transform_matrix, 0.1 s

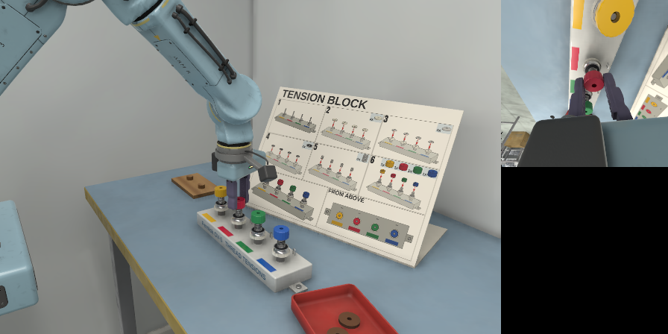R 535 -171 91, 0 1 -100, 94 35 0, 25. Camera 161 -805 427, 51 79 -34, 84 -54 0
matrix: -0.354 0.935 -0.001 0.535 0.935 0.354 0.006 -0.171 0.006 0.001 -1.000 0.091; gripper: 0.025

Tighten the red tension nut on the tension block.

matrix: 0.109 0.994 -0.010 0.535 0.994 -0.109 0.006 -0.165 0.005 -0.011 -1.000 0.091; gripper: 0.000
